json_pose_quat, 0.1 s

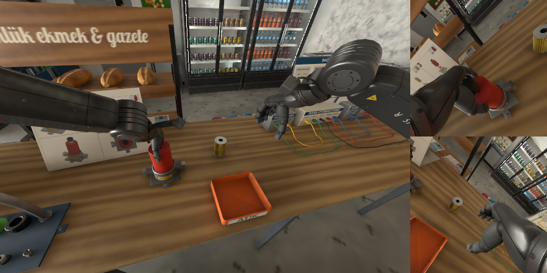R 507 -253 246, 0 0 -100, 98 21 0, 77, tips 15 1 124, 21 93 125, 4 93 125, -12 94 122, -27 95 107. L 539 109 140, 0 0 -100, -100 -5 0, 68, tips 14 -7 125, 21 -90 125, 3 -90 125, -12 -85 122, -28 -87 109. Base. Camera 177 -9 499, 76 -10 -64, -11 -99 2
{"right": {"position": [0.507, -0.253, 0.246], "rotation": [0.000, -0.628, -0.778, 0.001], "gripper": 0.077, "thumb": [0.015, 0.001, 0.124], "index": [0.021, 0.093, 0.125], "middle": [0.004, 0.093, 0.125], "ring": [-0.012, 0.094, 0.122], "little": [-0.027, 0.095, 0.107]}, "left": {"position": [0.539, 0.109, 0.140], "rotation": [0.002, 0.724, -0.690, -0.001], "gripper": 0.068, "thumb": [0.014, -0.007, 0.125], "index": [0.021, -0.090, 0.125], "middle": [0.003, -0.090, 0.125], "ring": [-0.012, -0.085, 0.122], "little": [-0.028, -0.087, 0.109]}, "base": [0.000, 0.000, 0.000]}

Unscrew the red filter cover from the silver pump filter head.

{"right": {"position": [0.508, -0.254, 0.245], "rotation": [0.001, -0.628, -0.778, 0.001], "index": [0.021, 0.092, 0.125], "ring": [-0.012, 0.093, 0.122], "little": [-0.027, 0.095, 0.108]}, "left": {"position": [0.541, 0.106, 0.141], "rotation": [0.002, 0.871, -0.491, -0.001], "gripper": 0.053, "thumb": [0.021, -0.038, 0.120], "index": [0.020, -0.070, 0.125], "middle": [0.005, -0.081, 0.125]}}
